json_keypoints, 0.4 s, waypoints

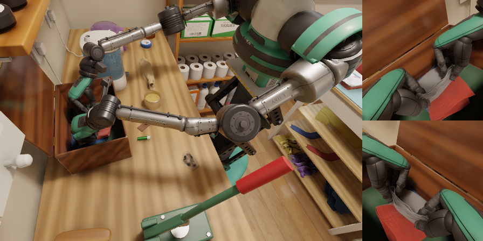R 671 -52 68, -14 27 -95, 94 34 -4, 1, tips 16 36 126, 22 52 126, 4 52 126, -13 48 121, -27 49 109. L 663 34 70, -12 -29 -95, -97 25 4, 0, tips 15 -38 125, 17 -54 126, 4 -52 125, -13 -48 122, -28 -49 110. Base. Camera 547 472 614, -28 -56 -78, -94 33 10
{"right": {"points": [688.3, -84.1, 182.2, 661.5, -55.3, 68.3, 681.4, -48.2, 67.4], "thumb": [15.9, 35.6, 125.5], "index": [22.0, 51.5, 126.0], "middle": [3.9, 52.2, 126.0], "ring": [-12.8, 47.7, 121.5], "little": [-27.5, 49.4, 109.2]}, "left": {"points": [676.7, 68.5, 183.7, 652.8, 36.5, 70.1, 672.3, 31.4, 69.2], "thumb": [15.1, -37.9, 125.2], "index": [17.4, -54.1, 126.4], "middle": [4.2, -52.2, 125.4], "ring": [-12.5, -47.6, 121.6], "little": [-27.7, -49.4, 109.6]}, "base": [0.0, 0.0, 0.000]}

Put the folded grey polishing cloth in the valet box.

{"right": {"points": [685.0, -85.3, 177.8, 647.2, -59.7, 65.6, 677.7, -48.7, 62.6], "thumb": [14.7, 30.6, 123.8], "index": [21.2, 64.6, 124.4], "middle": [4.0, 63.1, 125.1], "ring": [-12.8, 63.0, 121.4], "little": [-27.8, 63.2, 109.1]}, "left": {"points": [673.8, 69.7, 179.5, 638.5, 39.1, 67.8, 670.1, 30.8, 64.9], "thumb": [14.5, -30.1, 124.2], "index": [22.1, -63.1, 124.4], "middle": [3.9, -63.5, 124.9], "ring": [-12.5, -61.5, 121.6], "little": [-27.2, -61.7, 109.1]}}
